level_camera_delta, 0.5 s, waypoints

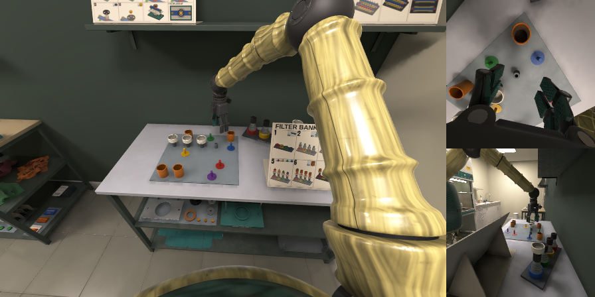R -17 492 774, 0 100 0, 52 -1 -85, 72. Base. Head -13 40. Camera 644, 0 64 76, 100 0 0

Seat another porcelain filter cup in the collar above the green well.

R391535494500500501500 B500500500
